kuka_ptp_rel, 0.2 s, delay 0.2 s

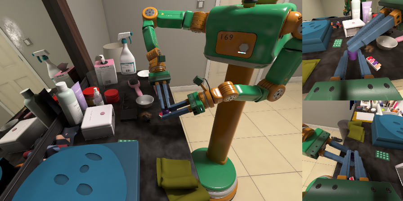R joints 112 62 -146 117 -58 -3 -38, 416 -109 102, 52 64 -57, 77 -63 -1, 10. L joints 5 -4 -31 101 -155 44 -26, 418 -107 68, 59 -70 -39, -76 -65 2, 26. Torso joints 834. Camera 775 170 436, -59 -58 -56, -67 74 -6

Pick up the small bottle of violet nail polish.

R: PTP_REL {A1 0.47, A2 -0.41, A3 -0.58, A4 0.19, A5 0.25, A6 -0.43, A7 0.08}
R: GRIP(40.2)
L: GRIP(0.5)
